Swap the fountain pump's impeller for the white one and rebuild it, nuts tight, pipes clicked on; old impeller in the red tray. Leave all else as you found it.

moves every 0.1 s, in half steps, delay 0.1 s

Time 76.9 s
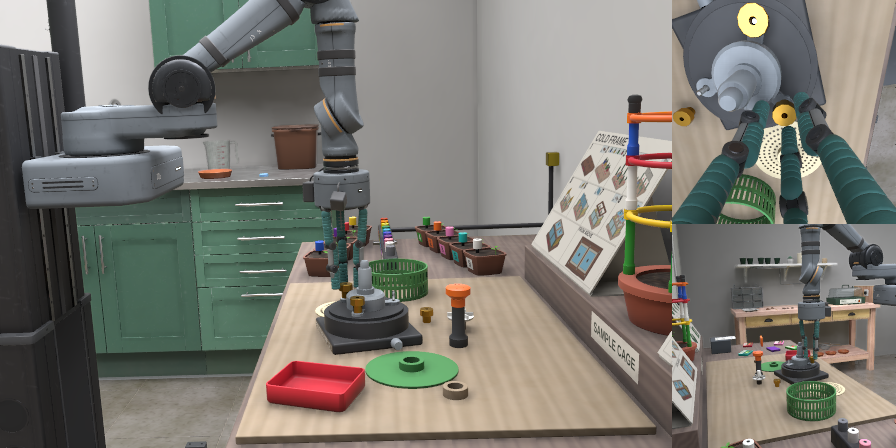C511 R504585561500600500416500446031e496453560

R498500499500606500500
R498500499500606500500
R500500500500604500500
R500502500500604500500
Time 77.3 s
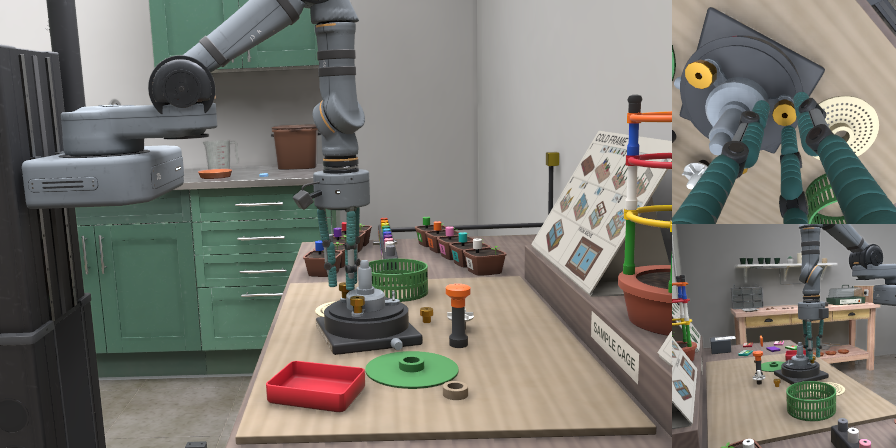C511 R504585561500600500403500523031e496453560

R499502502501606498500
R500500500501606498500
R498500499502596501489
R498502499502556501500
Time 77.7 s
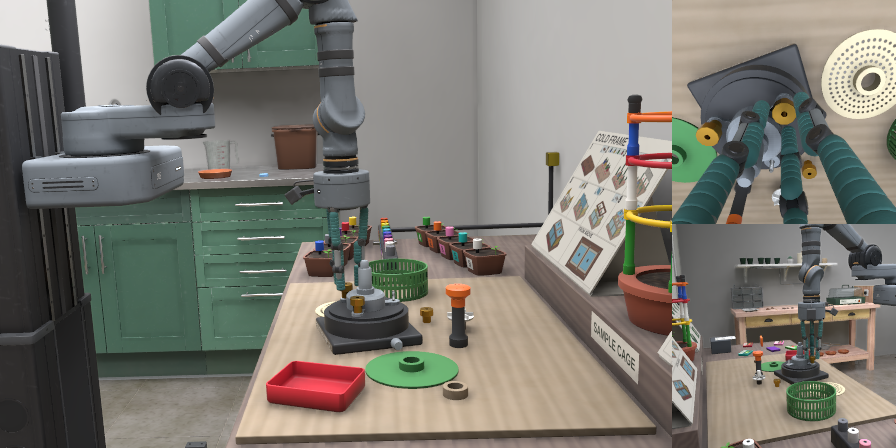C511 R505585561501600500448500586031e495453560

R499504502500518500500
hold
R498502499500488500500
R498500499500450500500
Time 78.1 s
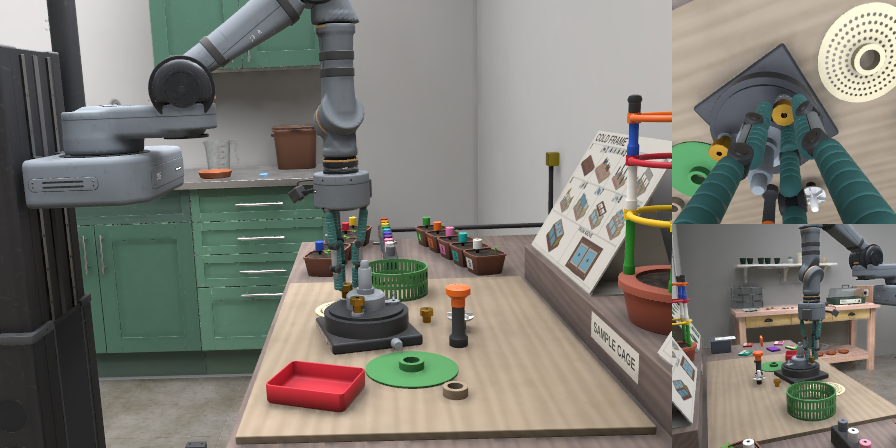C511 R504585561500600500463500593024e496453560

R498500499500410500495
R501500498500392500500
R501500498500392500500
R501500498498392499500
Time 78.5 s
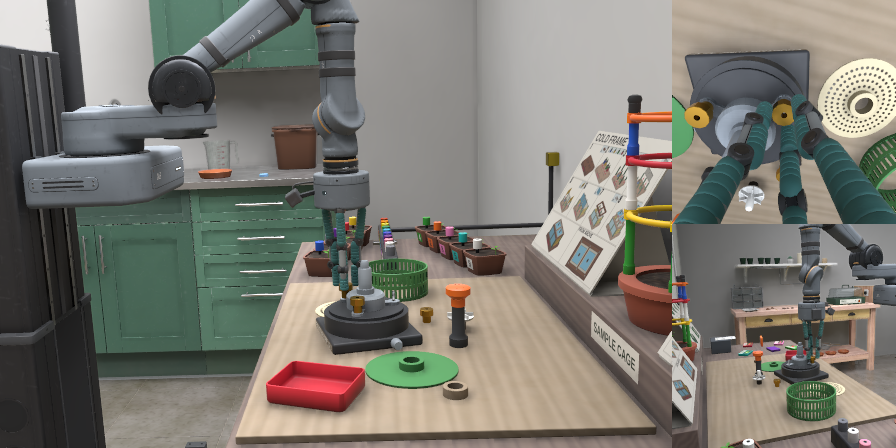C511 R504585561500600501414500551024e496453560

R501500498498394499500
R501500498500394500500
R501500498497392501500
R501500498498394499500
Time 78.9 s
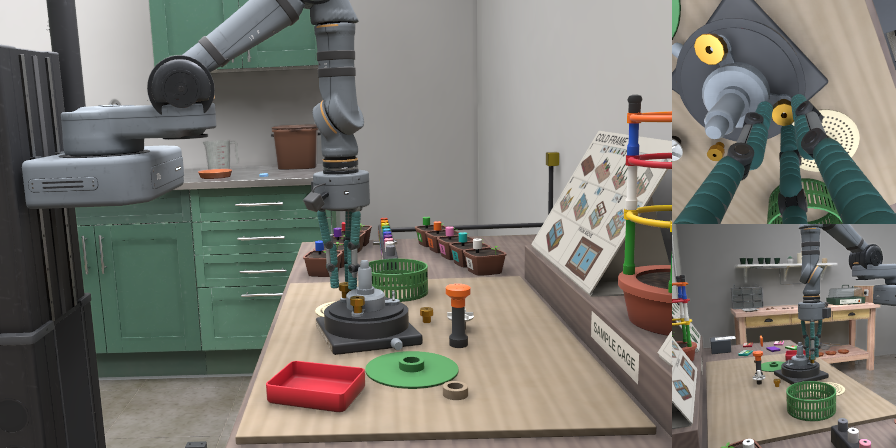C511 R504585562500600501404500473024e496453560

R501500498498394499500
R501500498498394499500
R501500498498394499500
R501500498498394499500
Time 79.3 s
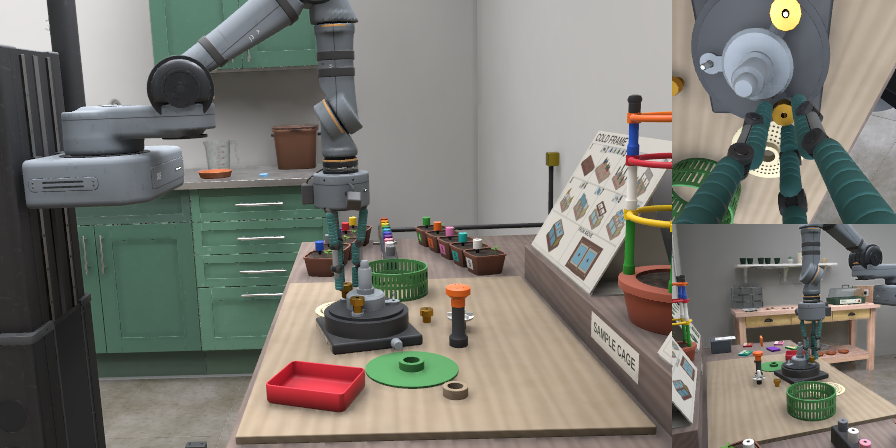C511 R504585562500600501453501412024e496453560

R501500498498394499500
R503500499498394499500
R503500499498396499500
R503500499498394499500
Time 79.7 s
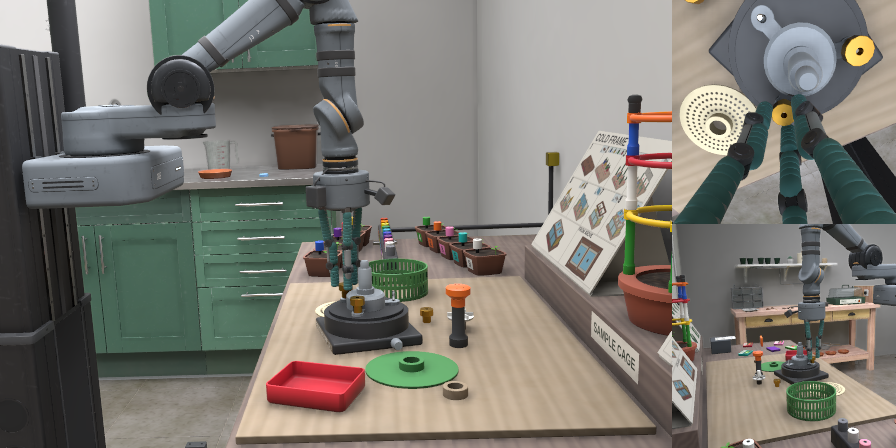C511 R504585562500600501531501405024e496453560

R503500499498394499500
R503500499498394499500
R503500499498394499500
R503500499498396499500
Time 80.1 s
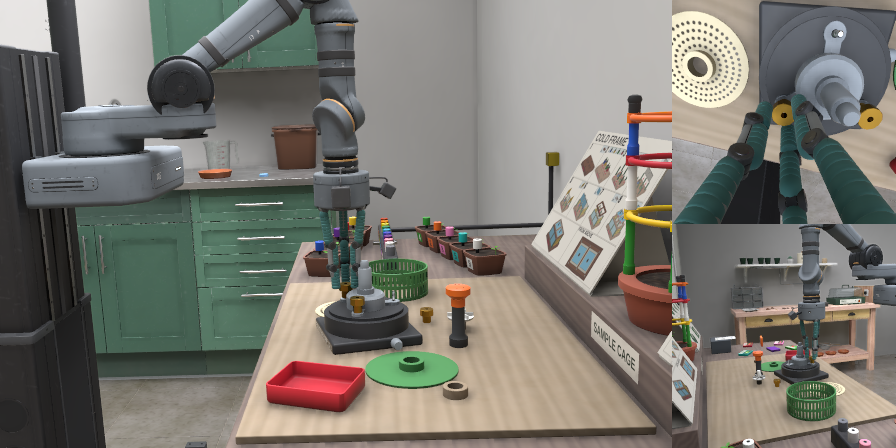C511 R504585561500600500591501458024e496453560

R503500499499396497500
R503500499499394497500
R503500499498394499500
R504500499498394499500
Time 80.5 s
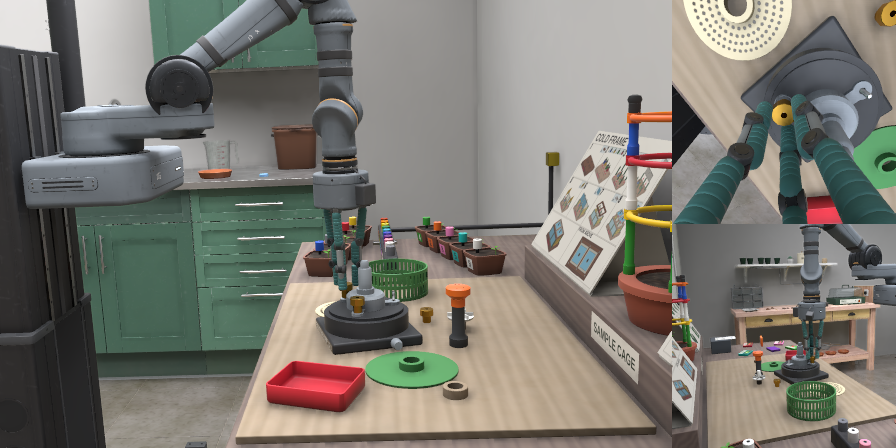C511 R504585561500600500593500536024e495453559

R504500499498396499500
R504500499499394497500
R504500499499404497500
R504500499501442498500
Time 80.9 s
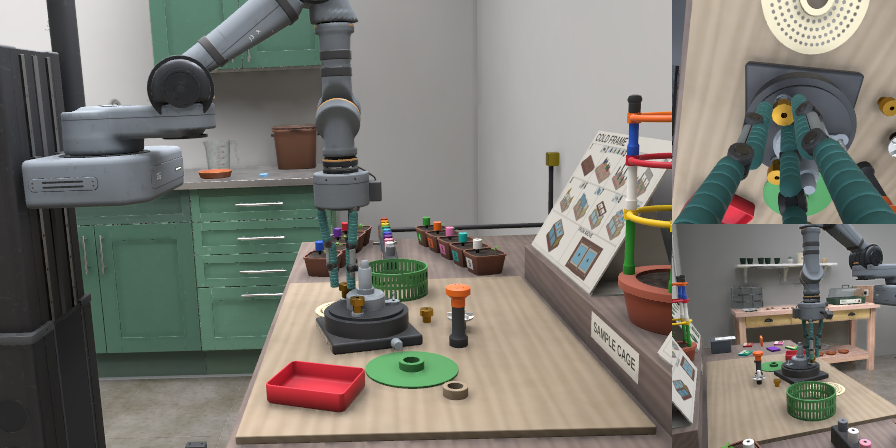C511 R504585561500600500540500592024e496453560

hold
hold
R504500499501502498510
R504500499501502498506
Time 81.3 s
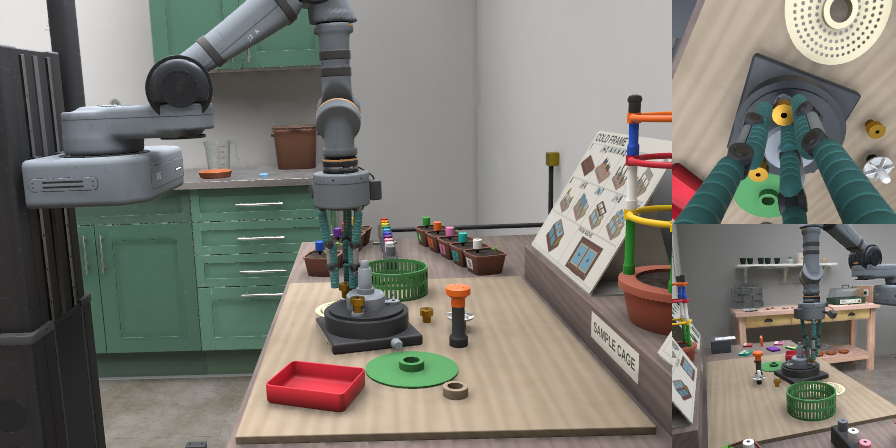C511 R504585561500600500524500597024e495453559

hold
R500498500500530500500
R499498502500574500500
R499500502500602500500
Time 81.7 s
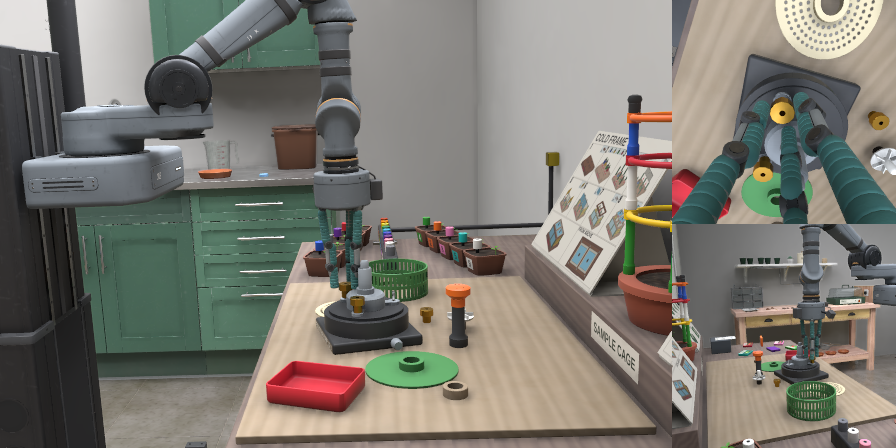C511 R504585561500600501539499592030e495453559

R500502500500608500500
R501500498500608500500
R499500497502610501500
R500500500502608501500
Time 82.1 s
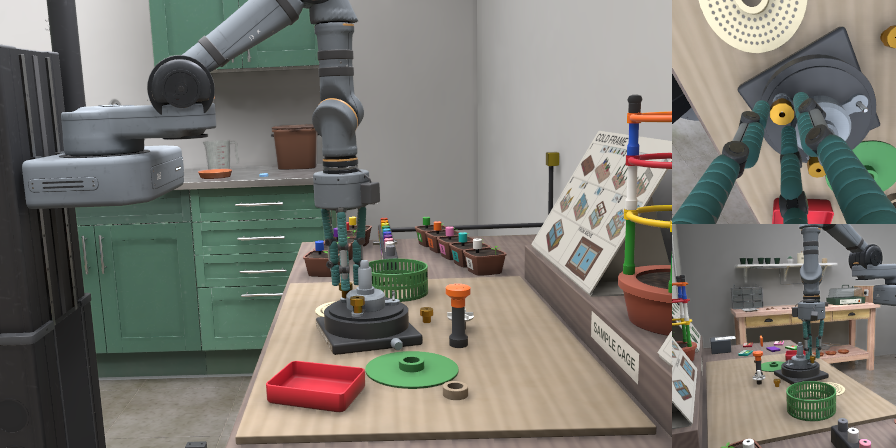C511 R504585561500600500594500534030e495453560

R500500500500608500500
R500500500500606500500
R499500502500606500500
R500500500500608500500
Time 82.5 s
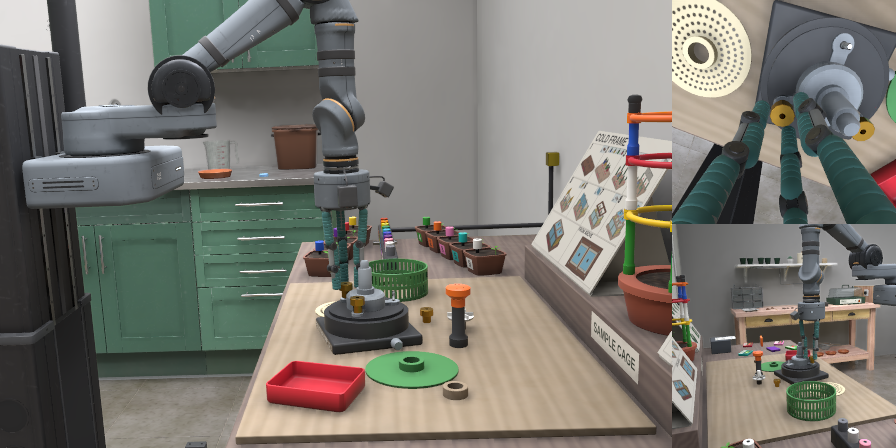C511 R504585561500600500589500454030e496453560

R500500500500608500500
R500500500500608500500
R498500499500608500500
R498500499500606500500
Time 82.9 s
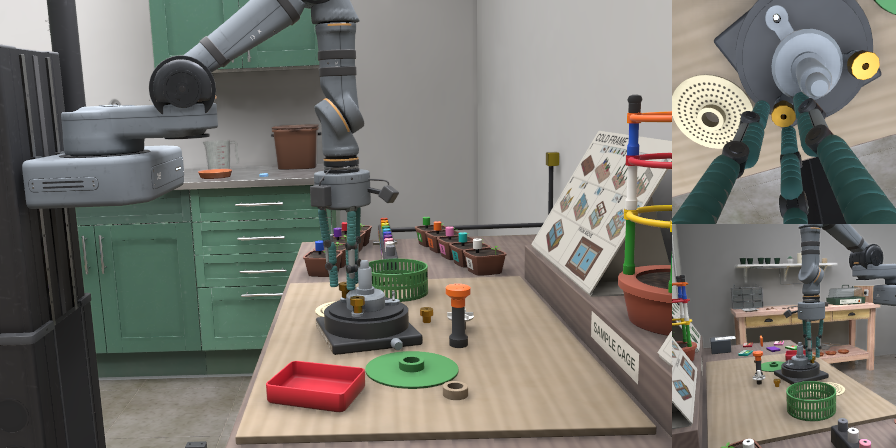C511 R505585561500600500527500404030e496453560

R498500499500606500500
R500500500501608498500
R500502500501608498500
R498502499502606501500
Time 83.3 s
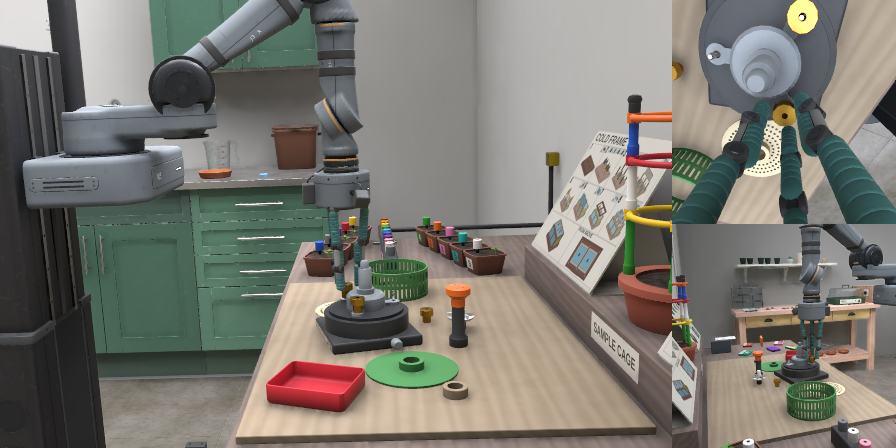C511 R505585561500600499448500415030e496452560

R499500502502606501500
R501500503500608500500
R498500499500608500500
R498500499502608501500
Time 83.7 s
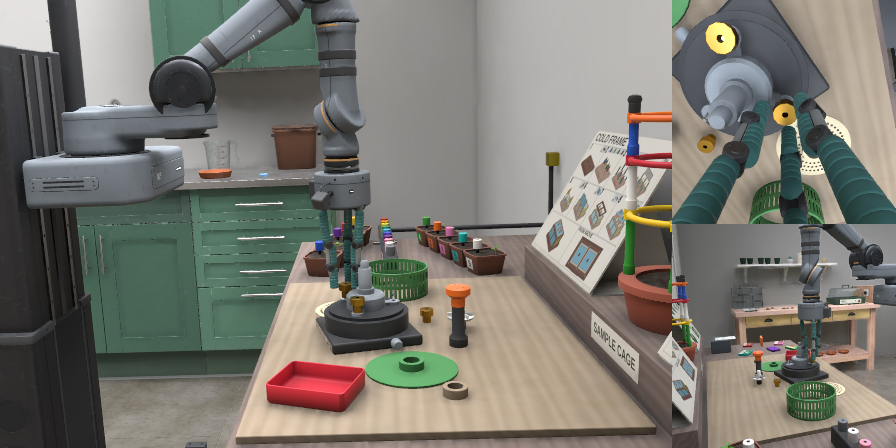C511 R505585561500600500402500480030e496453560

R498500499502606501500
R499502502500606500500
R499502502500608500500
R498500499500600500500e487502495
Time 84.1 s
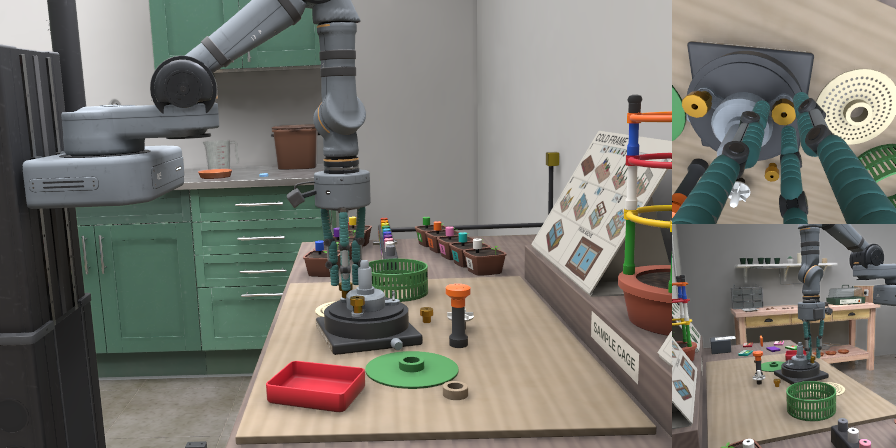C511 R505585562500600500418500558030e497453560

R498500499500590500500
R498500499502578501490
R497502501500546500500
R501502503500516500500
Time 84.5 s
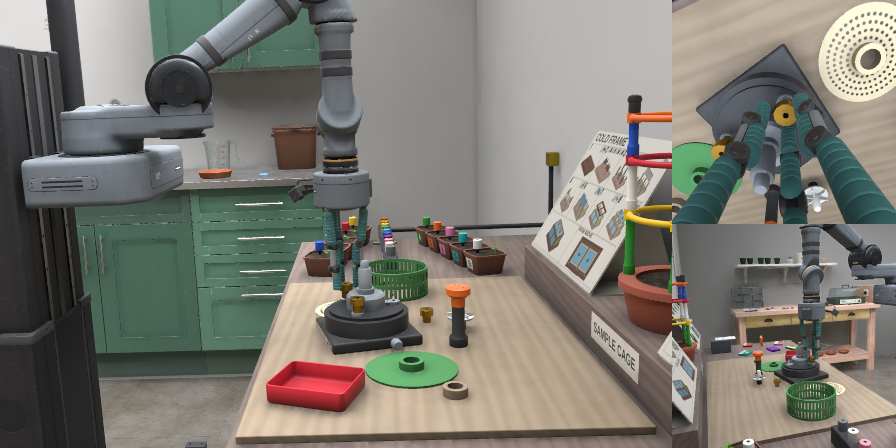C511 R504585561500600500469500595026e495453559

hold
R500502500500494500500
R500502500500468500495
R500502500500438500500
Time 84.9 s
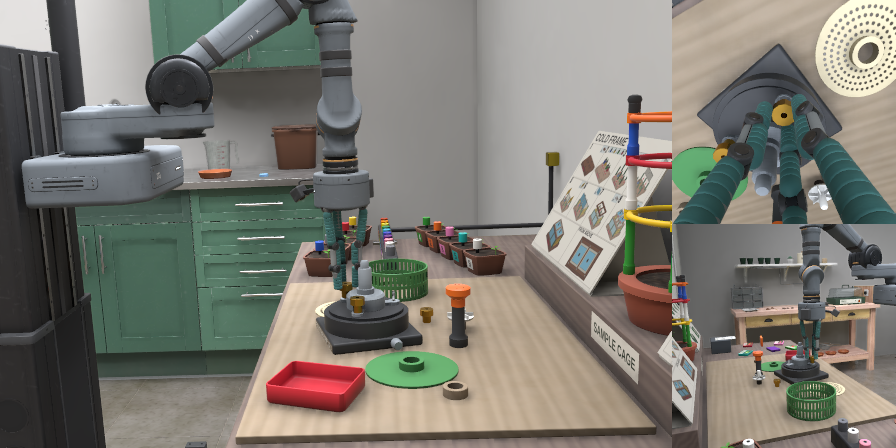C511 R504585561500600500468500595024e495453560

R501502498500422500500
R500502500500408500500e513500507
R500502500500396500500
R500502500500388500500
